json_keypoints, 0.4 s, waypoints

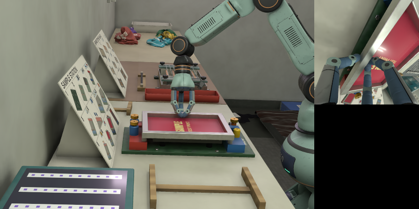R 457 13 76, -1 39 -92, 1 92 39, 11, tips 0 -25 145, 5 6 146, -5 6 146. Base. Camera 628 1444 561, -5 -95 -30, -100 4 5
{"arm": {"points": [458.8, -34.7, 186.3, 456.9, -1.9, 69.8, 457.2, 27.0, 82.1], "thumb": [0.0, -25.0, 144.7], "index": [5.3, 6.2, 146.3], "middle": [-4.9, 6.1, 146.5]}, "base": [0.0, 0.0, 0.000]}

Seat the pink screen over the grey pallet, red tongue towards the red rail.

{"arm": {"points": [458.8, -35.7, 183.2, 456.9, -5.6, 65.3, 457.3, 30.9, 81.4], "thumb": [0.0, -1.3, 133.7], "index": [-22.7, -12.7, 120.3], "middle": [22.2, -12.7, 120.5]}, "base": [0.0, 0.1, 0.000]}
